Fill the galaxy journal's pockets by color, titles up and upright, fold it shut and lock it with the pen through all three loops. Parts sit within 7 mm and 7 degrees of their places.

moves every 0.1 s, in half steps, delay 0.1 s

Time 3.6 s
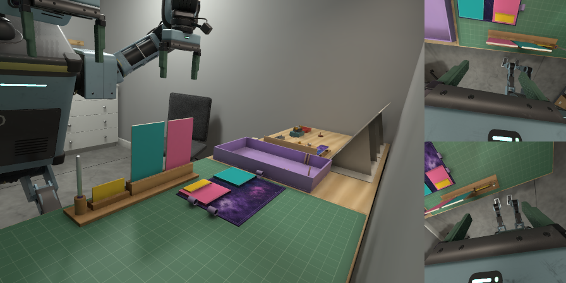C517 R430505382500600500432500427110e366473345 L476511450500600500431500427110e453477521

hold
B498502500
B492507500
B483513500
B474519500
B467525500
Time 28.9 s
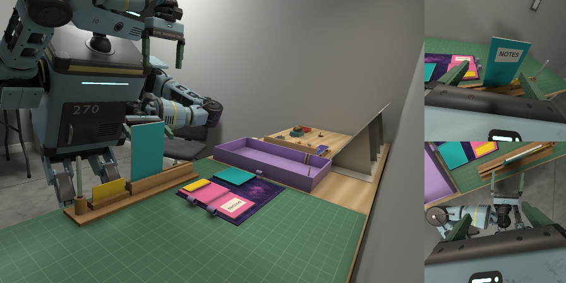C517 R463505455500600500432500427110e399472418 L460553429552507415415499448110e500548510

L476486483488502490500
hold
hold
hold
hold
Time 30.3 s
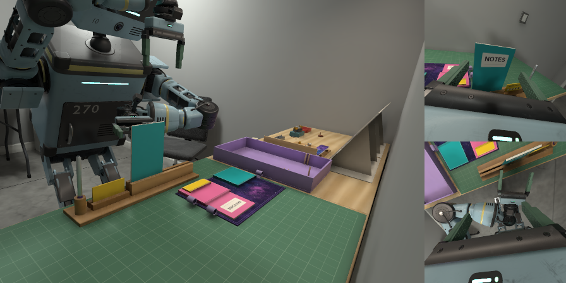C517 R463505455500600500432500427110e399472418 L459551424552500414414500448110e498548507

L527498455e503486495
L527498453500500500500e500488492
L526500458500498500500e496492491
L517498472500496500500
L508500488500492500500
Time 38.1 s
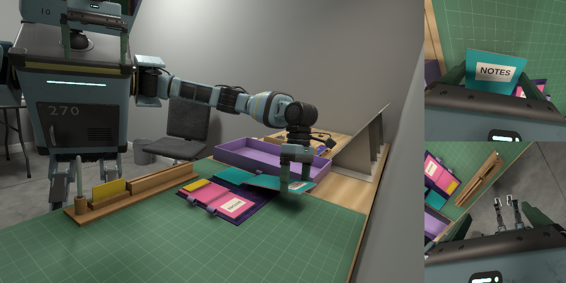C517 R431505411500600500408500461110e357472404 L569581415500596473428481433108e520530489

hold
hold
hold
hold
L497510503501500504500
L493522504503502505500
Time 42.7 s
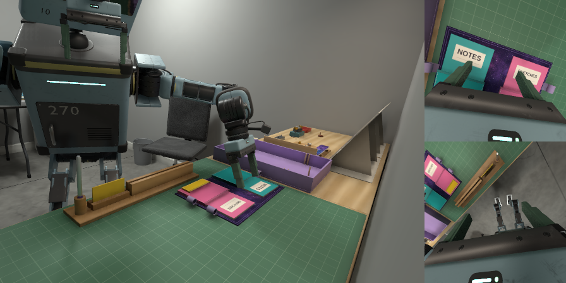C517 R431505411500600500408500461110e357472404 L531578423536591480451500413097e523529509

L392478480490490484500e495506440
L392480480490490484500e490514424
L391478478492492481500e485516409
L391480476492496479500e474514395
L390480474492500479500e469494390
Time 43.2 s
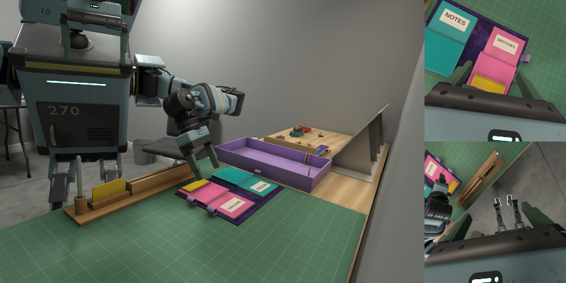C517 R431505411500600500408500461110e357472404 L501573418553582477459500409097e520533488

L387480471490504480500e459462382
L389480468489510478500e443444377
L388482464489516476500e429434378
L386488463489520478500e412428382
L387494460488518480500e395434389
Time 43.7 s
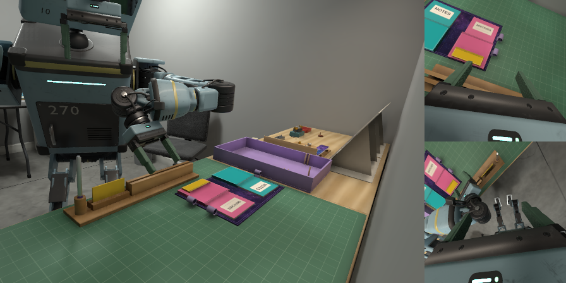C517 R431505411500600500408500461110e357472404 L470567409566565463451500413097e502518455

L387500460488516482500e378444399
L388506464488512482500e369458411
L397510469491508486500e371472429
L419510474492504490500e396484453
L445510483494502493500e429494472
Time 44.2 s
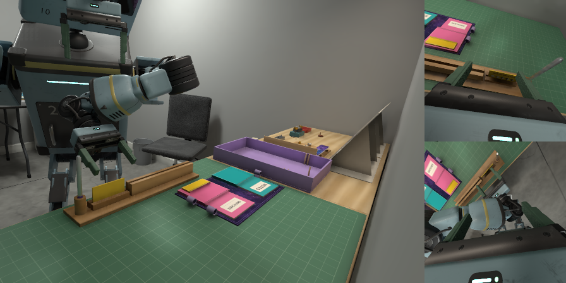C517 R431505411500600500408500461110e357472404 L441568399571549449442500419097e469508433

L474504491e467496489
L491502498500502500500
hold
hold
hold
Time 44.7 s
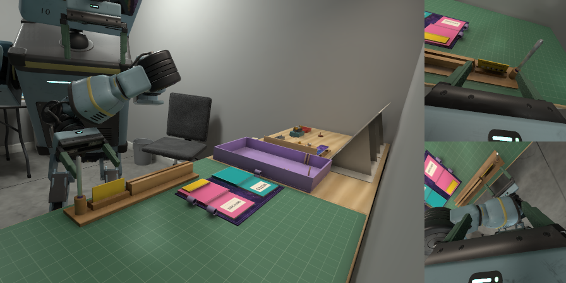C517 R431505411500600500408500461110e357472404 L436569398571547448441500419097e465508432

hold
hold
L500500502
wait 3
L513508493e498486502
L525516484e499478504
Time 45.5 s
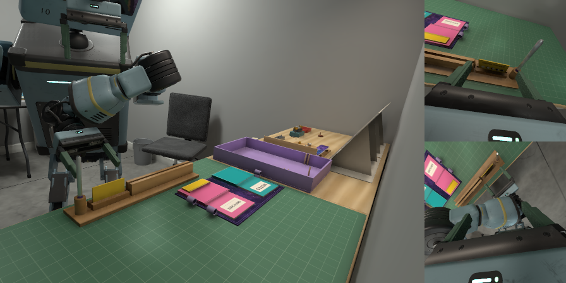C517 R431505411500600500408500461110e357472404 L436570398571547448441500419097e465507432

L530522479e511484506
L532522479e515502505
L529518482e517506505
L519514486e513502503
L511508494
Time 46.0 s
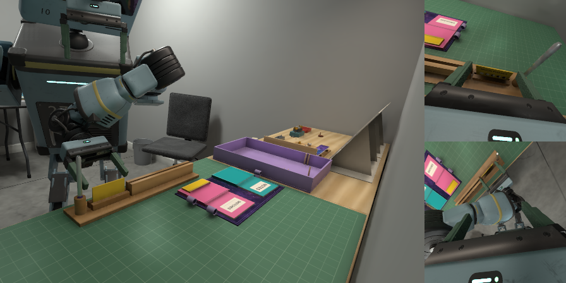C517 R431505411500600500408500461110e357472404 L444575393571547448441500419097e468506433

hold
hold
L498498500500502500482
hold
L500500498
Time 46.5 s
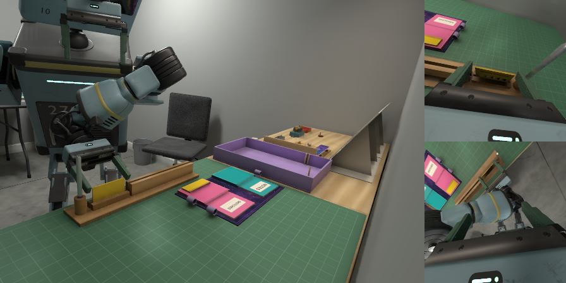C517 R431505411500600500408500461110e357472404 L445575392571547447440500420086e468506433

hold
hold
L500500500500500500492
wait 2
L500480500
L504462501500500502500
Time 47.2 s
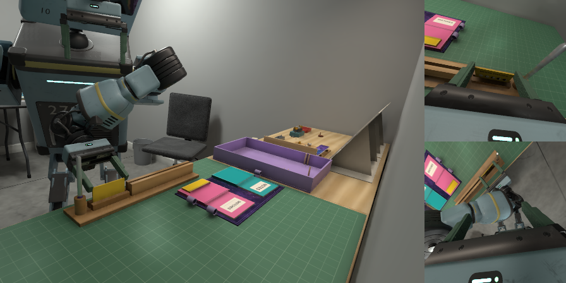C517 R431505411500600500408500461110e357472404 L445574392571547447440500420085e469505434

L523466501503502505500
L547480502506506509500
L580494503514512516500e597464563
L606502508521518524500e625464596
L617506514530518535500
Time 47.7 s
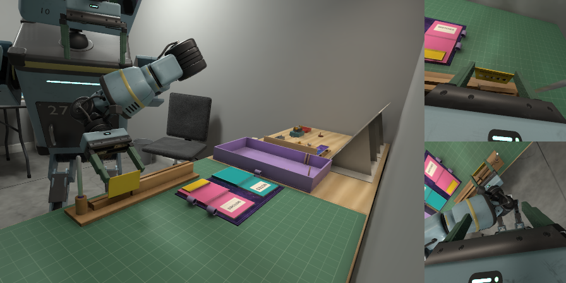C517 R431505411500600500408500461110e357472404 L461569393560560447433500425085e489496448

L614506519537514539500
L601504522542510542500
L589502522542504542500e570528598
L579504524542496542500
L572508530542490542500
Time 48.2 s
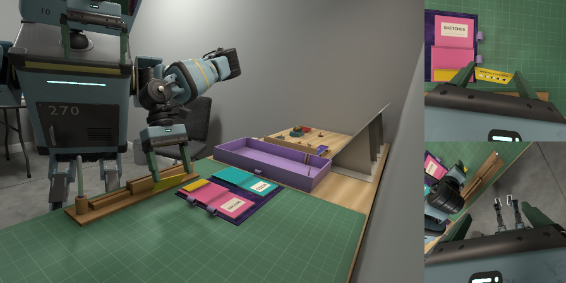C517 R431505411500600500408500461110e357472404 L486570398530590469428500430085e511498474

L571514534540484543500
L573526538540482543500
L577540543538484543500
L573546546535488542500e505538497
L559540539527492533500
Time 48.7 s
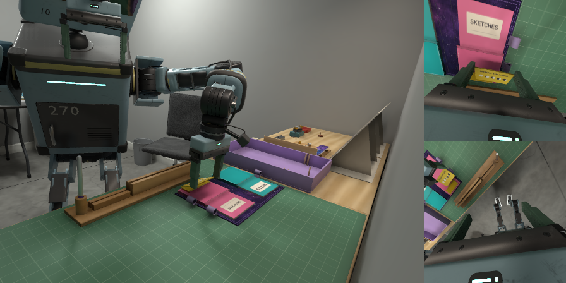C517 R431505411500600500408500461110e357472404 L508578409487599509440499420085e517509480

L536526523517496521500
L517514513508498510500
hold
hold
L500500500
L500502500
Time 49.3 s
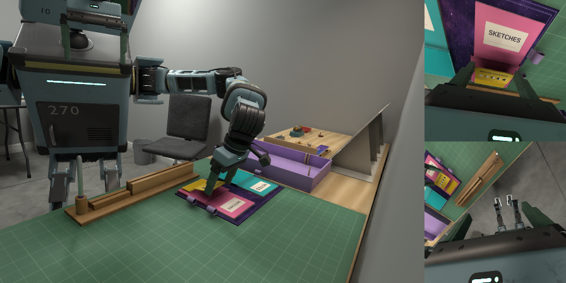C517 R431505411500600500408500461110e357472404 L513582413476596516441499419085e517513479

L500514500503502503500
L498524500506504509500
L491520504506502507500
L486512509503500503500
L483506514500500502500
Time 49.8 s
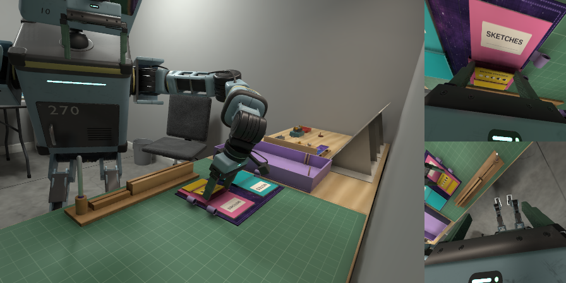C517 R431505411500600500408500461110e357472404 L511586414472594520440499420085e516515477

L484502514500500502510
L490500508500500502508
hold
hold
L502498498
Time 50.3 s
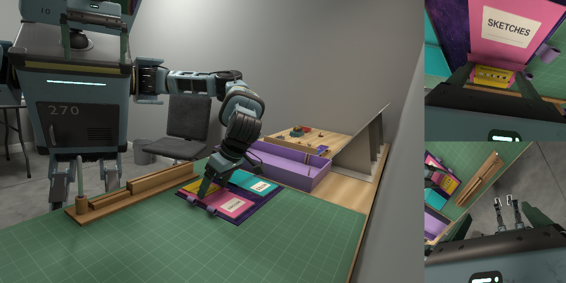C517 R431505411500600500408500461110e357472404 L509586416471594520440499420093e517516479

L502490498500500498500
L502482498497500495460
L505486497489500486460
L509496494483500477461
L512504491477500468500e507478531
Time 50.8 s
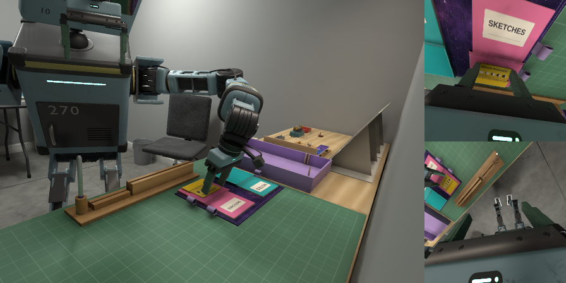C517 R431505411500600500408500461110e357472404 L510584415481597513440499420052e518513482

L514506491474498463500
L512502491475498467500
L509502492481500476500
L502512498489500486500
L493518504496500493500
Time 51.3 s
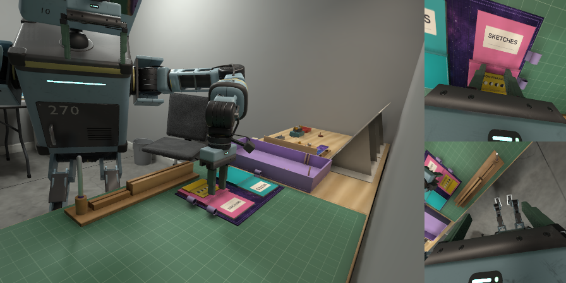C517 R431505411500600500408500461110e357472404 L512585413507600494441499419040e520510489

L486514511
L481506516
L479502519
L481500516
L488500509
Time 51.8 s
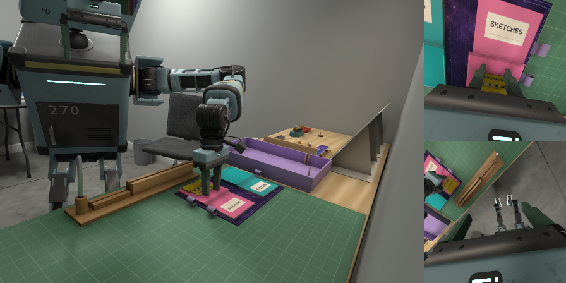C517 R431505411500600500408500461110e357472404 L508587416508599494441500419040e521511492

hold
hold
L508486500500496502500
L519474504498490502500
L533472522498476502500e505490532
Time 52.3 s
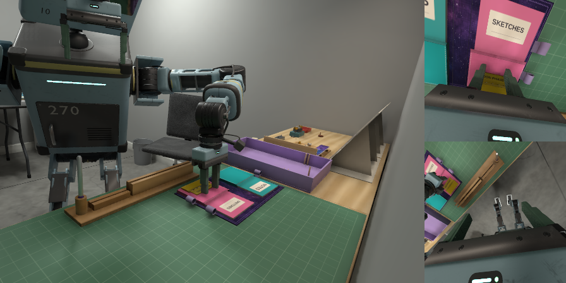C517 R431505411500600500408500461110e357472404 L509584417508600494444499417040e521510493

L545476539499462504492
L554480554499452506500
L557482557500446508500
L558484559500442508500
L555486556499442506500
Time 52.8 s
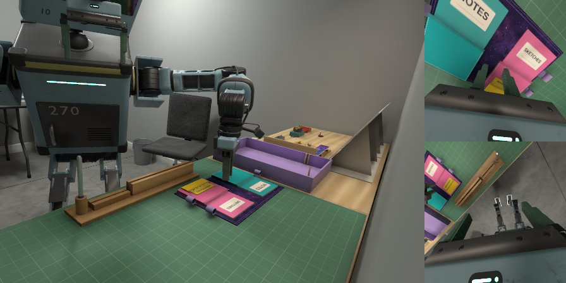C517 R431505411500600500408500461110e357472404 L523579431504600496485496401032e523512509

L552490554499442506500
L548492551500442508500
L545496550500444508500
L543500550499444506500
L546502554499442506500
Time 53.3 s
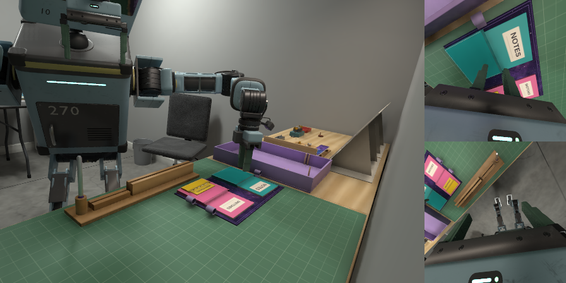C517 R431505411500600500408500461110e357472404 L536577445499600496539496408032e522517523

L547502556500442508500
L547504559500444508500
L547504558499448506500
L538502545499460504500
L527502529498474502500
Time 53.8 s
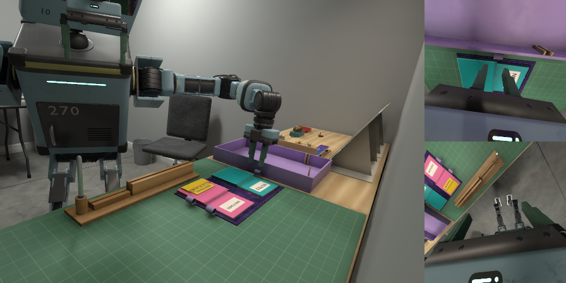C517 R431505411500600500408500461110e357472404 L549578460495600493577500437032e520521534

L513502514500488502500
hold
hold
hold
L501522496
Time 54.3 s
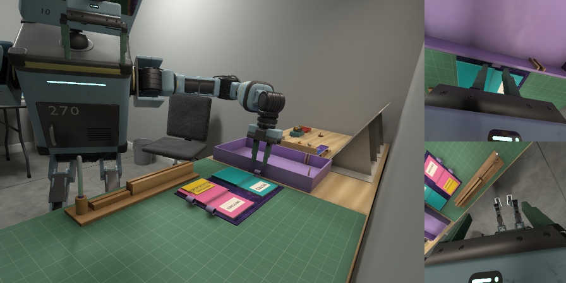C517 R431505411500600500408500461110e357472404 L550578461494600493581500441032e520521535

L503544493500500500497
L501548494
L499536496500502498497
L500520498
L500508500500500500497
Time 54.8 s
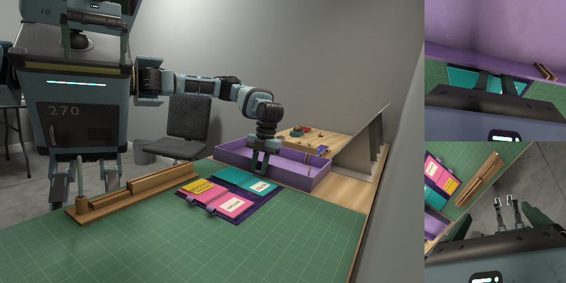C517 R431505411500600500408500461110e357472404 L550588460495600493580500440026e520522533

hold
L500500500500500500497
hold
hold
L497480497502500498500
L494458493503500497500
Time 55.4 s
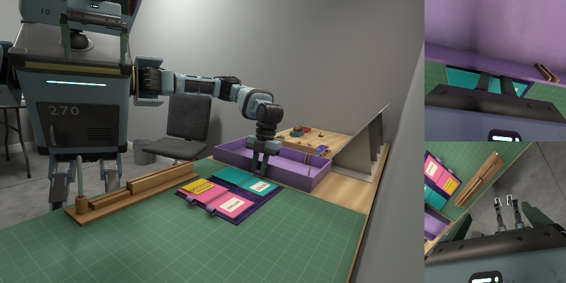C517 R431505411500600500408500461110e357472404 L550588460495600494580500441022e520522533

L488436484507500494500
L482422475510500492500
L474418465510500492500
L468420456510498492500e506464452
L462430447512498491500e506458441
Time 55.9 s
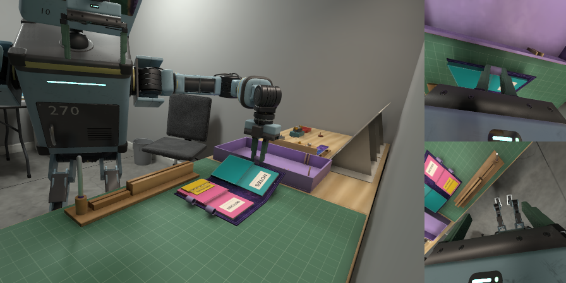C517 R431505411500600500408500461110e357472404 L546569454501600501580500440022e522516525

L457438440512500491500e504454432
L450454437513500493500
L449462431510500492500
L443474426510500492500
L443482424510500492500
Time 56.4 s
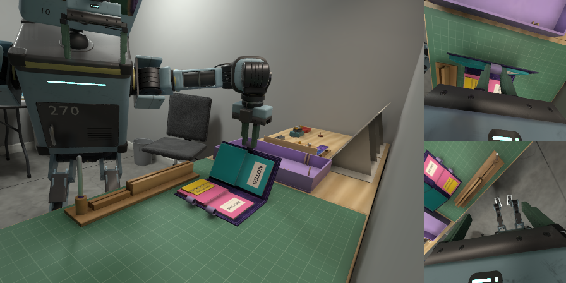C517 R431505411500600500408500461110e357472404 L533555437510599513581500441022e522505504

L443492424512500491500
L443500424510500492500e472472406
L445512426510500492500
L446524428510500492500
L449540431510500492500
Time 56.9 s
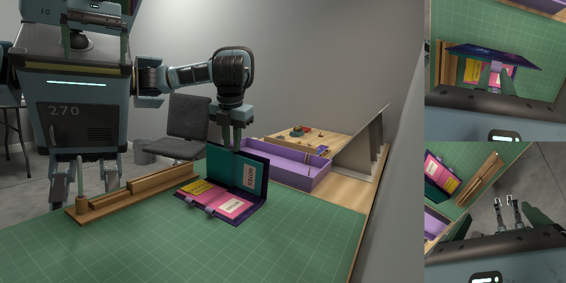C517 R431505411500600500408500461110e357472404 L517556416517596524581500441022e514500477

L454554436510500492500
L459566443510500492500
L465574452510500492500e453530424
L473584461510500492500
L479584470510500492500
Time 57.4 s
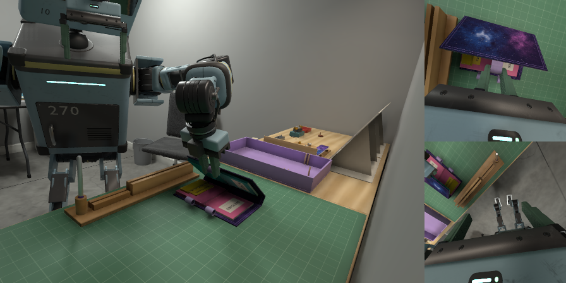C517 R431505411500600500408500461110e357472404 L505571400524591534581500441022e501508455

L488574480509502492500
L494558489507502494500
L499540496503500495500
L500524498502500498503
L502510500
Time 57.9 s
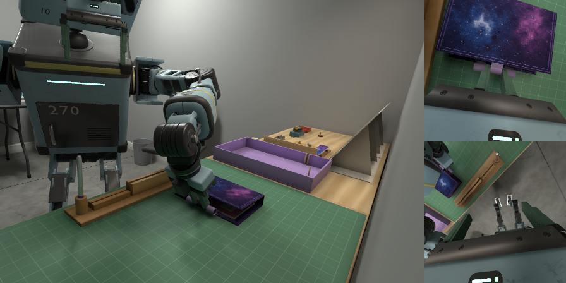C517 R431505411500600500408500461110e357472404 L502587396529587540581500441022e494517447

hold
hold
hold
hold
hold
L494482491
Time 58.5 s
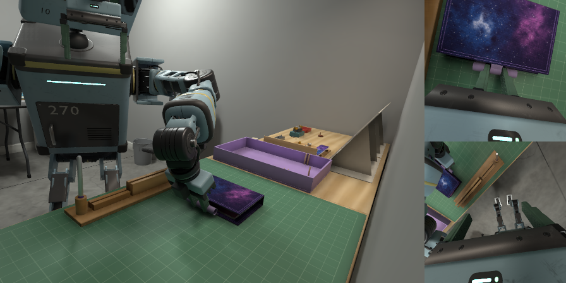C517 R431505411500600500408500461110e357472404 L502588396529587540580500441025e495517447

L488464484
L486460483500508498500
L491466488499518494500e493470497
L497470495498534490500
L497470497498546488515
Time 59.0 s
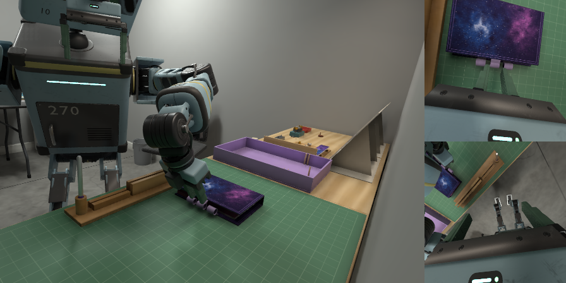C517 R431505411500600500408500461110e357472404 L500579393538586535571496430025e493511447

L497470497495552487500
L495470495493556485500
L493472495493556485500e519458531
L489472494491556486500e516460529
L484472493491556486500e519466533
